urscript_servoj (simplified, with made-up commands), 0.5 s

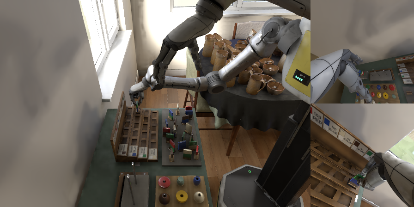R joints 17 26 14 83 11 -67 16, 631 -587 107, 4 -2 -100, 89 -46 4, 0, tips 17 39 134, 18 58 135, 7 48 68, -11 46 60. L joints 114 31 -72 71 -100 87 -115, 648 -89 598, 0 0 -100, -100 0 0, 104, tips 9 10 133, 25 -112 135, 6 -113 135, -11 -113 131. Torso joints 865. Base. Camera 898 335 888, -30 -71 -64, -91 41 -3
right: servoj([0.2918, 0.4566, 0.2521, 1.4515, 0.1862, -1.1767, 0.2872])
right: rq_move(255)
right: set_thumb([0.017, 0.039, 0.134])
right: set_index([0.018, 0.058, 0.135])
right: set_middle([0.007, 0.048, 0.068])
right: set_ring([-0.011, 0.046, 0.060])
left: servoj([1.9851, 0.5419, -1.2579, 1.2402, -1.7495, 1.5266, -2.0142])
left: rq_move(0)
left: set_thumb([0.009, 0.010, 0.133])
left: set_index([0.025, -0.112, 0.135])
left: set_middle([0.006, -0.113, 0.135])
left: set_ring([-0.011, -0.113, 0.131])
set_torso([0.865])
set_base([0.000, 0.000, 0.0000])

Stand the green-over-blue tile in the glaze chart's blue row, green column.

right: servoj([0.2871, 0.4484, 0.2479, 1.4295, 0.1794, -1.1465, 0.2876])
right: rq_move(254)
right: set_thumb([0.017, 0.047, 0.132])
right: set_index([0.019, 0.051, 0.133])
